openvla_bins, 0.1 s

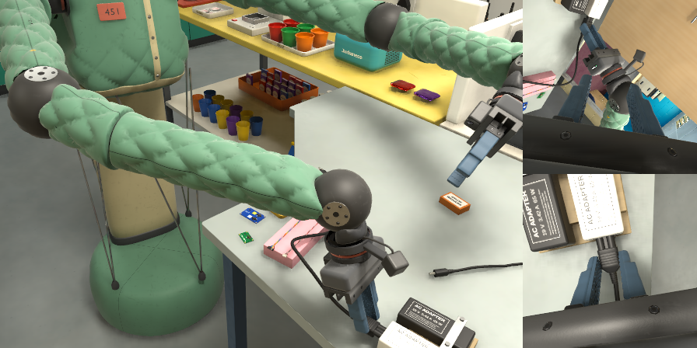R 164 225 736, 26 90 35, -64 43 -64, 23. L 307 -1 723, -65 74 -16, -12 -30 -95, 44. Camera 639, 0 -82 -57

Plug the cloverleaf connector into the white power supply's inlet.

128 128 128 128 128 128 0 128 128 128 128 128 128 102
